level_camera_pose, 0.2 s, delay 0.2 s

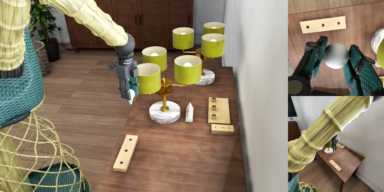R -110 622 1017, 0 100 0, 60 0 80, 42. Base. Camera 937, -4 53 84, 100 7 0
R473656504500600500560500580042 B500500500

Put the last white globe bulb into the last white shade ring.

R480636518499600500508500600040
